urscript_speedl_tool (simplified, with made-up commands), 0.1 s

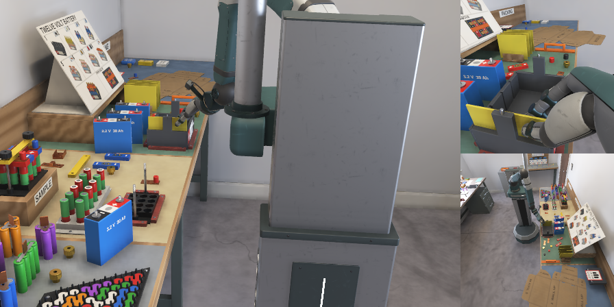R -138 523 1548, -68 72 10, 11 -3 99, 0, tips 16 40 124, 22 52 126, 4 53 125. Base. Camera 1431, 1 37 93, 100 -4 0

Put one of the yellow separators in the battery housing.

speedl(in_tool([0.000, 0.000, 0.000, 0.00, 0.00, 0.00]), a=5)
rq_move(255)
set_thumb([-0.020, -0.090, 0.030])
set_index([0.000, 0.060, 0.020])
set_middle([0.000, 0.020, 0.010])
set_base([0.000, 0.000, 0.00])
